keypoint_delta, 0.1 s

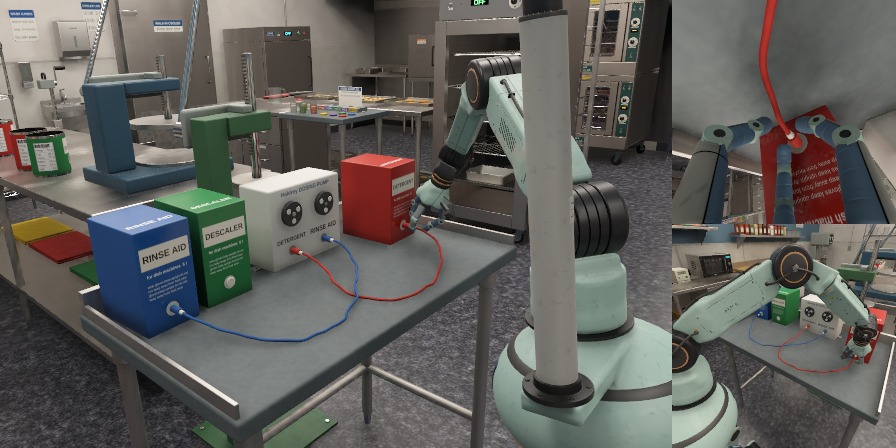R 220 522 1501, -35 89 28, -92 -38 6, 32, tips 0 -24 147, 21 12 147, -21 12 146. Base. Camera 576, -1 32 95, 100 3 0

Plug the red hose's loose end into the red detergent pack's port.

R503492497504502501496498501i500500500m500500500 B500500500
